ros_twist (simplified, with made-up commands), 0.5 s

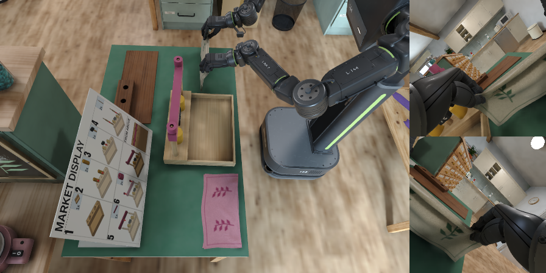R 640 -129 867, 46 0 -89, 89 0 46, 0, tips 12 31 105, 21 40 105, 5 41 106, -8 36 47, -18 35 43. L 639 62 868, 46 0 -89, -89 -1 -46, 0, tips 12 -32 105, 20 -41 105, 6 -42 106, -9 -36 47, -18 -35 43. Base. Camera 649 783 1644, -2 -47 -88, -100 -3 4

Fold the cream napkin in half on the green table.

right_twist: {linear: {x: -0.112, y: -0.002, z: -0.102}, angular: {x: 0.00, y: 0.10, z: 0.00}}
right_gripper: {position: 0.000}
right_thumb: {thumb_x: 0.000, thumb_y: 0.000, thumb_z: 0.000}
right_index: {index_x: 0.000, index_y: 0.000, index_z: 0.000}
right_middle: {middle_x: 0.000, middle_y: 0.000, middle_z: 0.000}
right_ring: {ring_x: 0.000, ring_y: 0.000, ring_z: 0.000}
right_little: {little_x: 0.000, little_y: 0.000, little_z: 0.000}
left_twist: {linear: {x: -0.113, y: 0.000, z: -0.100}, angular: {x: -0.01, y: 0.11, z: 0.00}}
left_gripper: {position: 0.000}
left_thumb: {thumb_x: 0.000, thumb_y: 0.000, thumb_z: 0.000}
left_index: {index_x: 0.000, index_y: 0.000, index_z: 0.000}
left_middle: {middle_x: 0.000, middle_y: 0.000, middle_z: 0.000}
left_ring: {ring_x: 0.000, ring_y: 0.000, ring_z: 0.000}
left_little: {little_x: 0.000, little_y: 0.000, little_z: 0.000}
cmd_vel: {linear: {x: 0.000, y: 0.000}, angular: {z: 0.000}}
